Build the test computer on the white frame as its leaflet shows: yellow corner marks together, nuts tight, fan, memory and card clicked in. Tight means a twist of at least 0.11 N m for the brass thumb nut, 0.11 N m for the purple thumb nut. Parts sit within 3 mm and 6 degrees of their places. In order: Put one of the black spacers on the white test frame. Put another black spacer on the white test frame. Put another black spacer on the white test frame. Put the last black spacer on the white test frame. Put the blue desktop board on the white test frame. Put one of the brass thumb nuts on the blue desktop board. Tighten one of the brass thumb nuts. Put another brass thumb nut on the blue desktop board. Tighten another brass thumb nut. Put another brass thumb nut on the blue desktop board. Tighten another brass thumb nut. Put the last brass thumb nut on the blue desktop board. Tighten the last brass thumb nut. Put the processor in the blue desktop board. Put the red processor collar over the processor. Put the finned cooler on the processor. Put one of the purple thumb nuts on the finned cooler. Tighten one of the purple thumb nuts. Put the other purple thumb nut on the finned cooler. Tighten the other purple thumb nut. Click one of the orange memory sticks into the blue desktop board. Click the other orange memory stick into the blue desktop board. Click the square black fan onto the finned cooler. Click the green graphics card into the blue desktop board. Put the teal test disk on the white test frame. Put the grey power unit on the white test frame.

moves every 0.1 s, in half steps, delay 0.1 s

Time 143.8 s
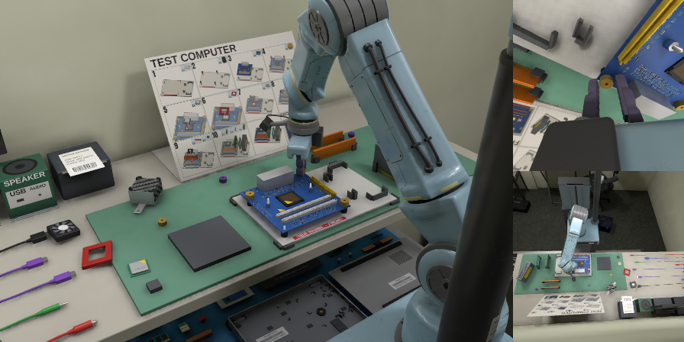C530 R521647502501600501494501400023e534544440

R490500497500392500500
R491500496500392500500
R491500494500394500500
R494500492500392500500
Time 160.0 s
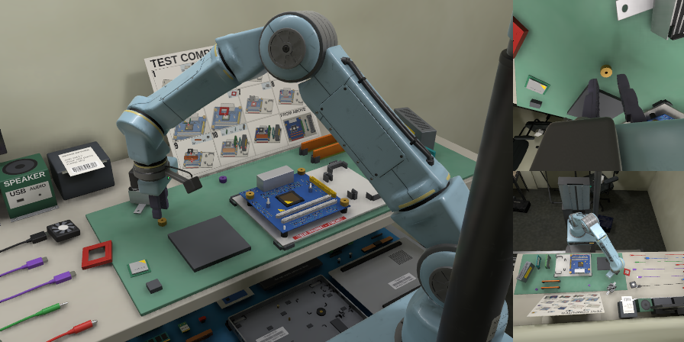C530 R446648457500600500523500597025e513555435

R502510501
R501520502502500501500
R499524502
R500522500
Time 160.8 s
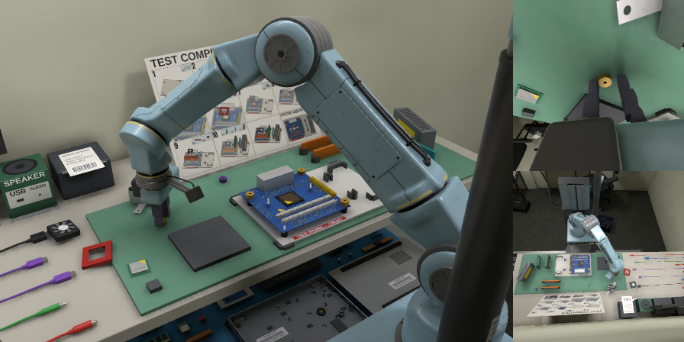C530 R446654458500600500523500597025e512557436

R500500500500500500486
hold
hold
hold
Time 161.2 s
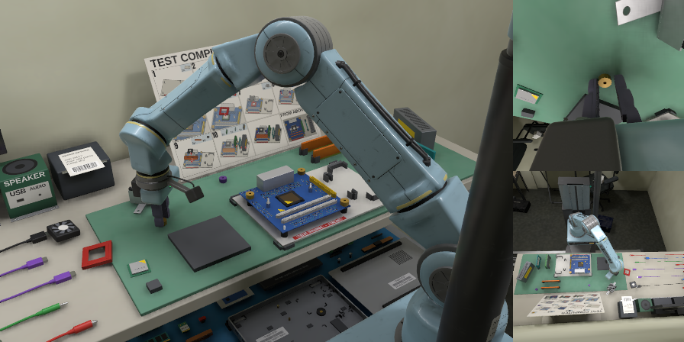C530 R446654458500600500523500597017e512557436

hold
hold
R500500500500500500490
hold
hold
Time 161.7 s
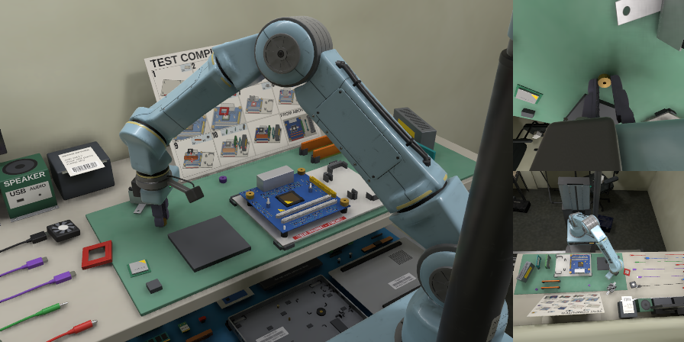C530 R446654458500600500523500597017e512557436

hold
hold
R500488500
R504476499500494500500
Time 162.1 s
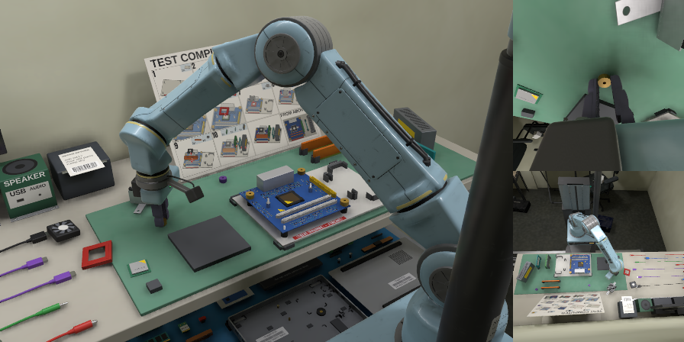C530 R446653458500600500523500597016e512557436

R531472493500464500500
R560474491500432500500
R579478490500416500500
R586484487500408500500e576458516
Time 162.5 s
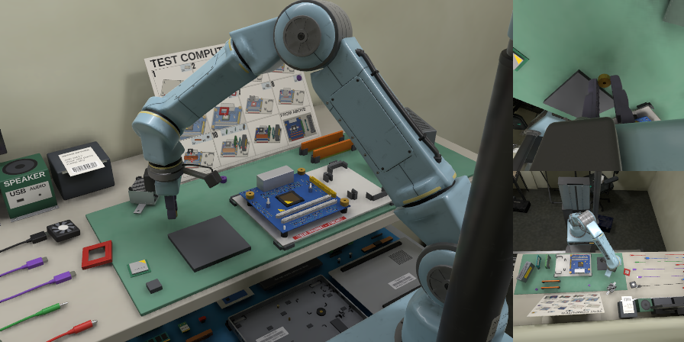C530 R455647457499600500488499599016e519552437

R590486486500404500500
R588486486500404500500
R586488485500404500500
R588488488499406498500
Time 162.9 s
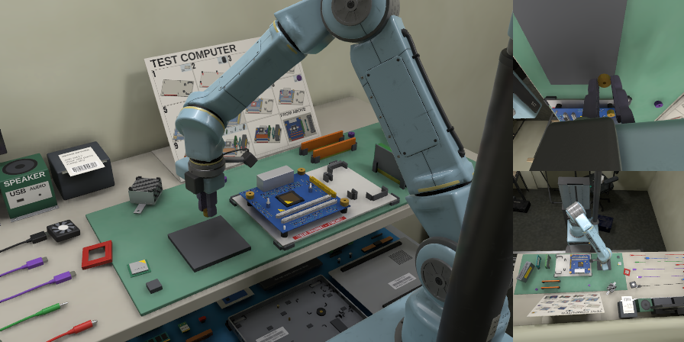C530 R477644453498600500419498558016e540541439

R590488488499404498500
R588488486500406500500
R586490485500406500500
R586494487500408500500
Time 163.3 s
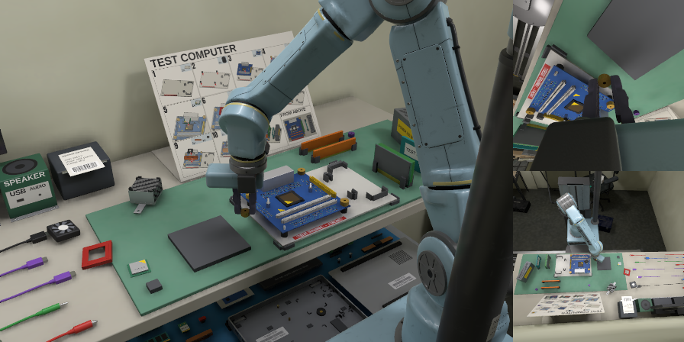C530 R497641450498600500401498489016e556535436

R577502489498416499500
R564508492498428499500e551496501
R538512496501456498500e529502508
R513512499500486500500e506504510
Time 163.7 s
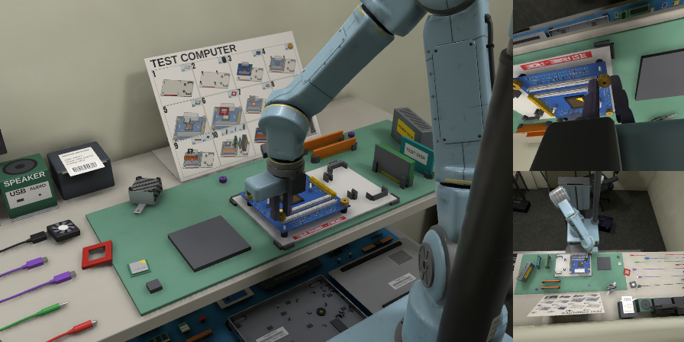C530 R510642448498600499418498443016e566533434

R498508499498498499500
hold
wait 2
R500502500
R500506500
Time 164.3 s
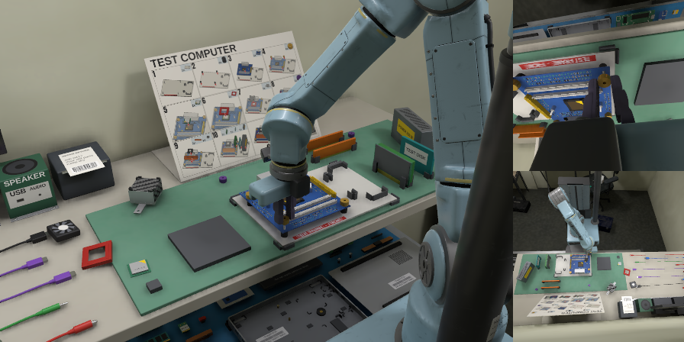C530 R510643448499600499420498440016e567533436

R500508500
R499508502
R500510500
R500510500
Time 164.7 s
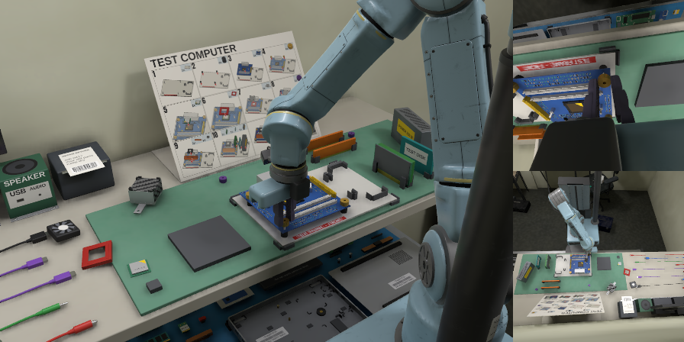C530 R510645448499600499420498440016e566534437

hold
hold
R502502499502528501500
R503500497502558499500
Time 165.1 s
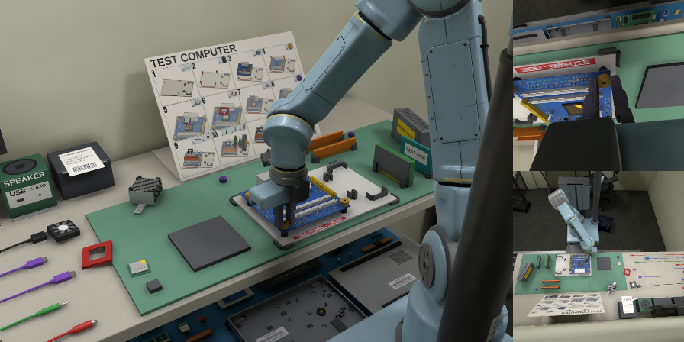C530 R510646448499600499418498443016e565534437

R503500495501584498500
R502500494500600500500
R502500492500608500500
R500500492500608500500
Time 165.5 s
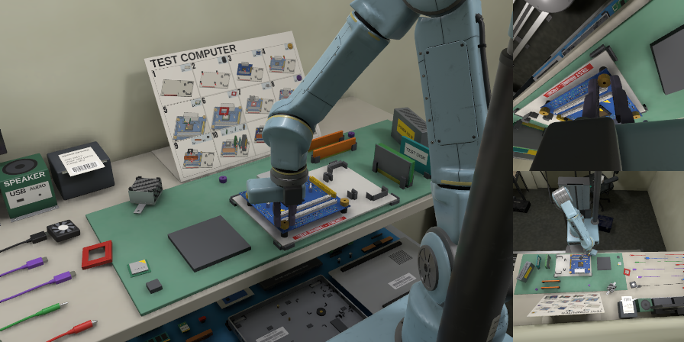C530 R511646447499600500400499506016e561532430

R498500493500608500500
R496500493500610500500
R495500495500608500500
R495500497500608500500
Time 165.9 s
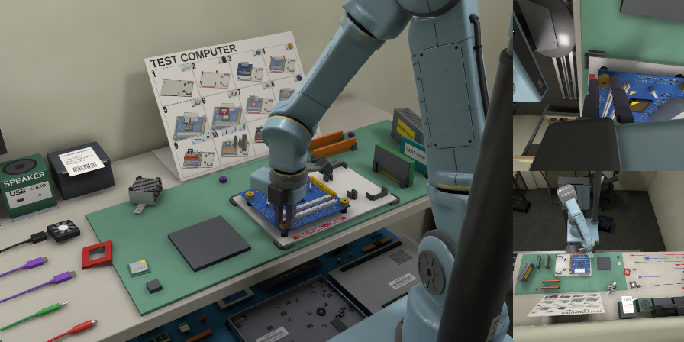C530 R510646445499600500438500578016e556530425

R493500496501608498500
R492500498501608498500
R492500500500608500500
R493500502500608500500
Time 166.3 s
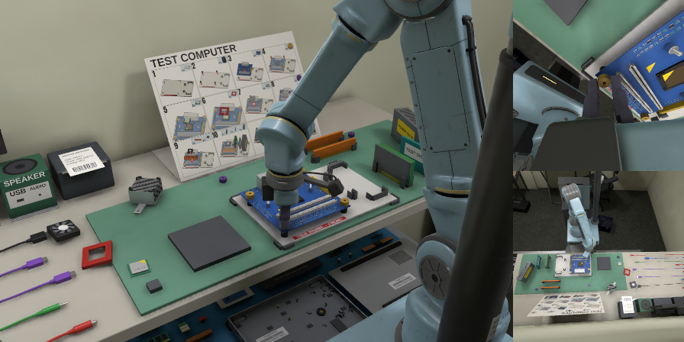C530 R508646445499600500516500599016e552530421

R493500502500608500500
R495500505500606500500
R495500505500610500500
R496500507500610500500
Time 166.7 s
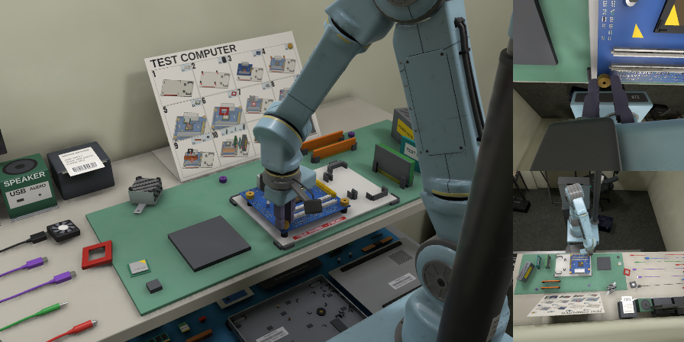C530 R507646446499600500583500556016e549530418

R498500508500610500500
R498500508500610500500
R500500508500608500500
R502500507499606502500
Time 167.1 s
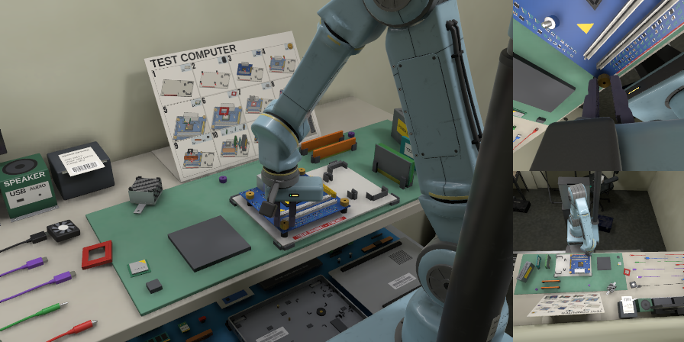C530 R507646448500600501597500475016e545530415

R504500507499608502500
R505500505500608500500
R507500504500608500500
R507500504500606500500
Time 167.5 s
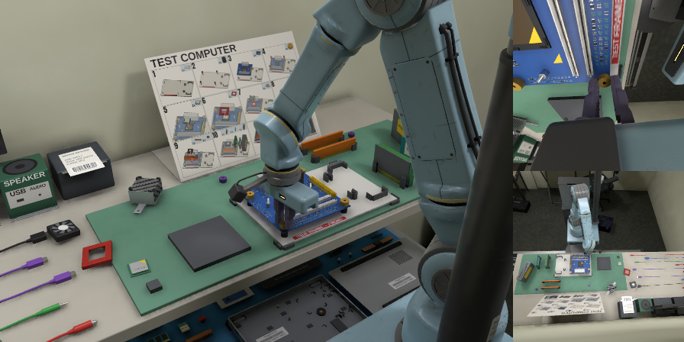C530 R508646449500600501547501412016e543530413

R506500502500590500500
R504500501500568500500
R502500501500540500500
hold
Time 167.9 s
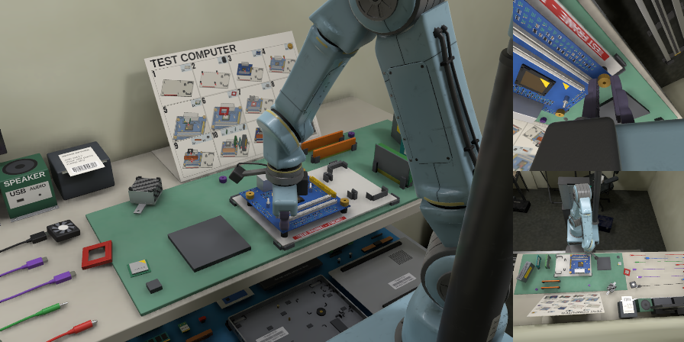C530 R509646449500600501491501400016e541530411

hold
R499500502500500500510
R499500504500496500506
R499500504500472500500
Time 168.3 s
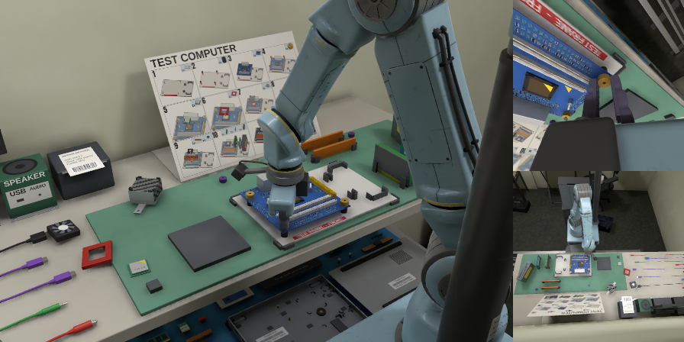C530 R509646450500600501485501401018e541530410

R498500501500444500500
R494500500500418500500
R490500497500400500500
R491500496500394500500
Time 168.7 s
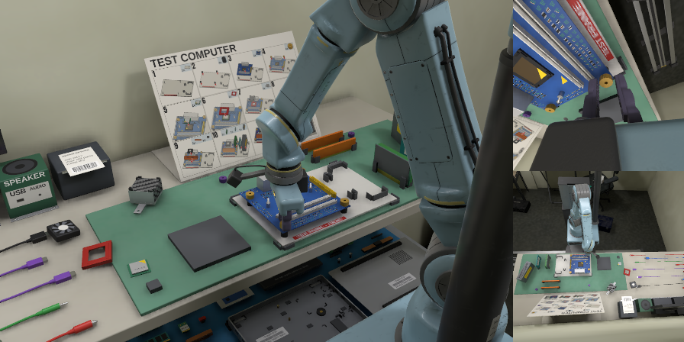C530 R508646450500600501525501403022e542530412

R491500494500392500500
R494500492500392500500
R494500490500390500500
R497500489500390500500
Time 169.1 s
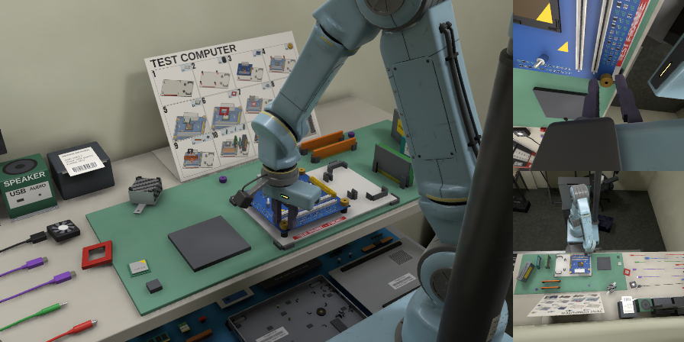C530 R506646449500600501588501452022e545530415

R501500490500394500500
R503500490500392500500
R504502491501390498500
R504502491501390498500
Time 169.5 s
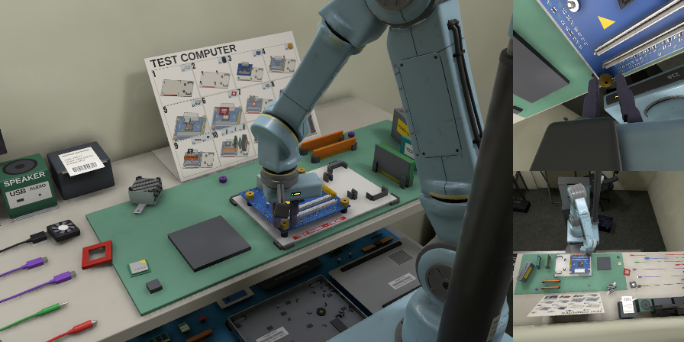C530 R506646446499600500590500543022e548530418

R506500491500392500500
R510498494500392500500e525500517
R511500497500392500500e524500519
R511500499500392500500
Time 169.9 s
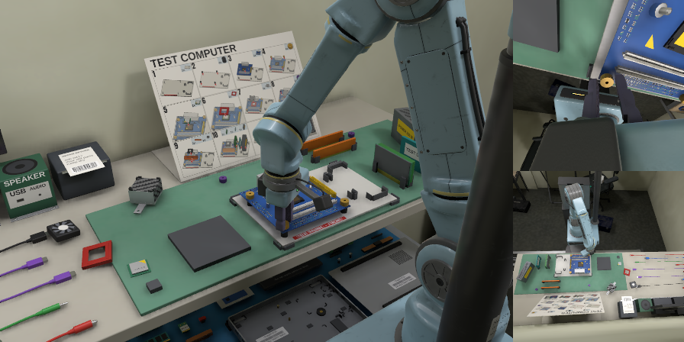C530 R508646444500600500539500592022e551530420

R508500500500392500500
R510500503500392500500
R509500504500394500500
R509500506500392500500
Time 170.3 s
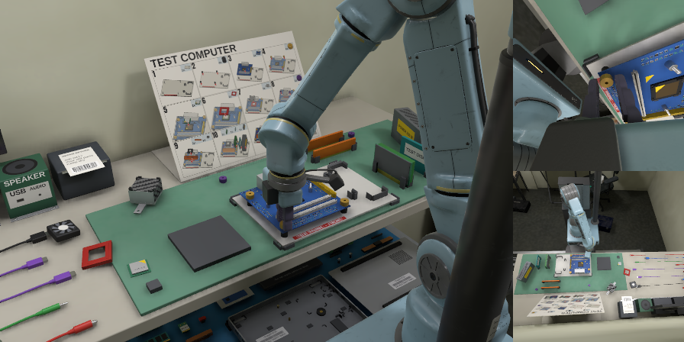C530 R510646445499600500449500586022e557530424

R508500508500392500500
R506500510500392500500
R503500511500390500500
R501500511500392500500
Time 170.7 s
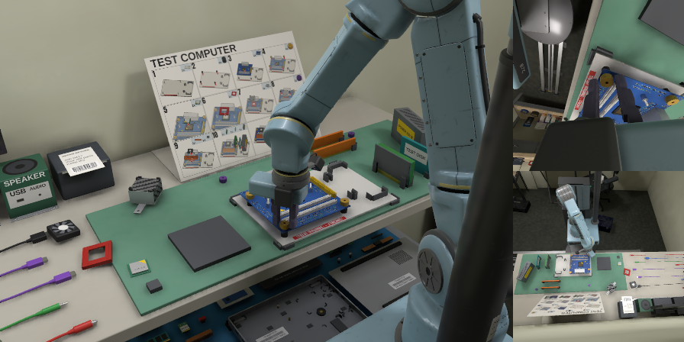C530 R511646446499600500402499520022e561531430

R497500510498396499500
R496500507500410500500
R495502505500432500489
R496500501500460500500e509510521
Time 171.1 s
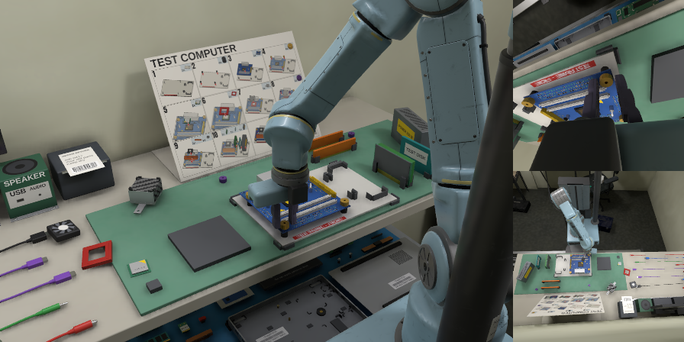C530 R511646448499600500410499456022e564533435

R498500501500492500500
R500500500500528500500
R503500497500558500500
R503500495500584500493
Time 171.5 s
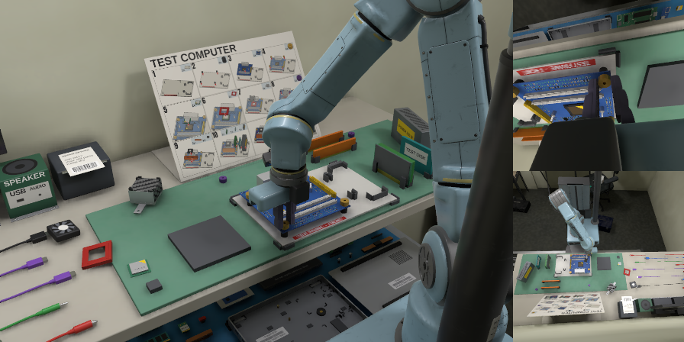C530 R510646448499600499412499452016e564533436

R502500494500602500500
R500500492500610500500
R500500492500610500500
R498500493500608500500
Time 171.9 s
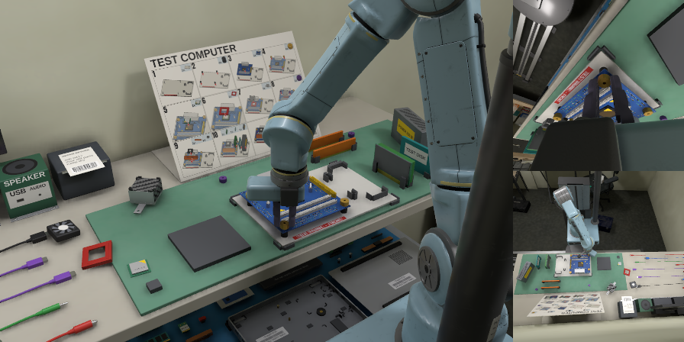C530 R511646447499600499401499516016e561532430

R498500493501610498500
R495500495501608498500
R495500495500610500500
R493500496500608500500
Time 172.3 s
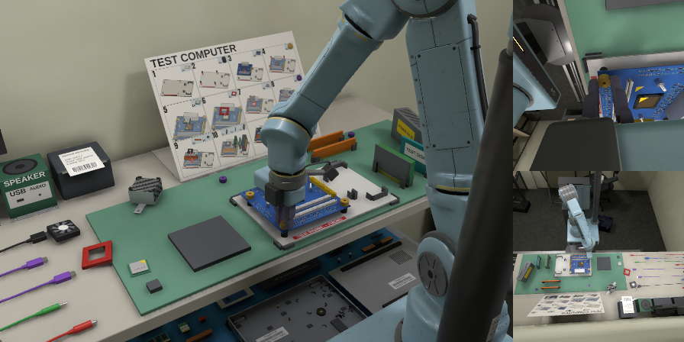C530 R510646445499600500454500589016e555530424

R492500498500610500500
R494500500500608500500
R493500502498608499500
R493500502498610499500
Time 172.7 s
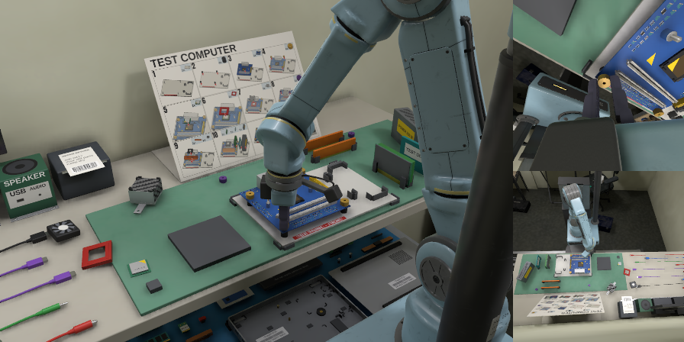C530 R508647445499600500536500593016e551530420

R495500505500608500500
R495500505500608500500
R496500507500608500500
R498500508500608500500
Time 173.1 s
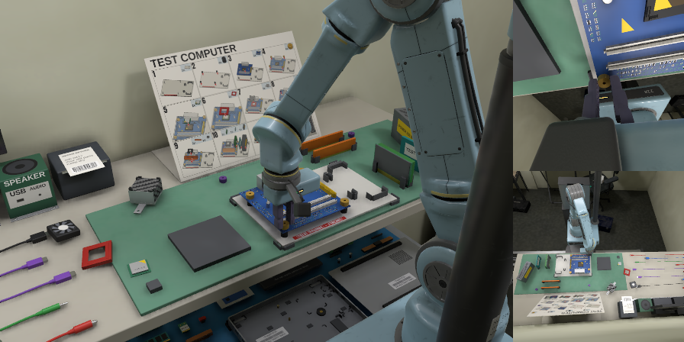C530 R507647446499600500589500546016e549530418

R500500508500608500500
R500500508500608500500
R502500507500608500500
R504500507499608502500
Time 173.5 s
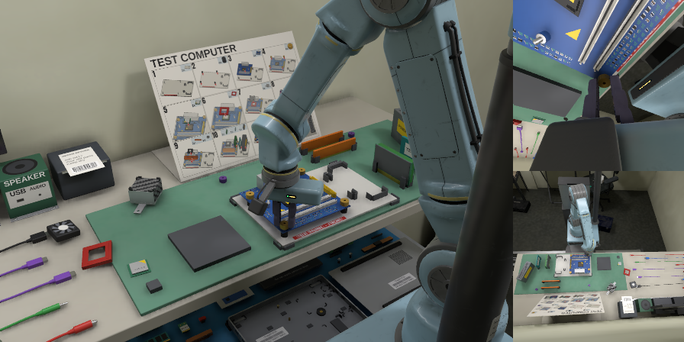C530 R507647448500600501589500455016e545530415

R505500505499606502500
R505500503500608500500
R507500504500606500500
R506500502500592500500
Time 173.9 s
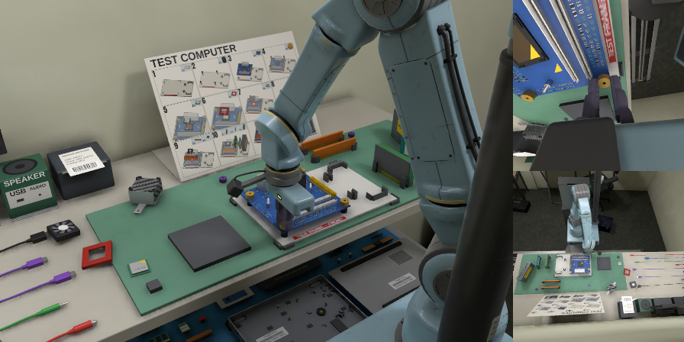C530 R508647449500600501538501408016e543530413

R504500501500570500500
R502500501500538500500
R500500500500512500500
hold
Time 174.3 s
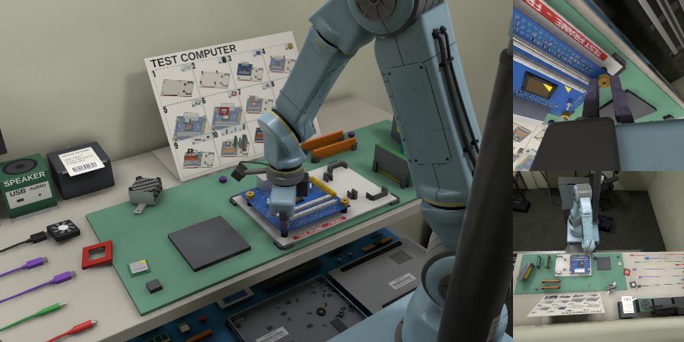C530 R509647449500600500486500401016e541530410

hold
R499500502500498500510
R499500504500494500506
R499500504500472500500
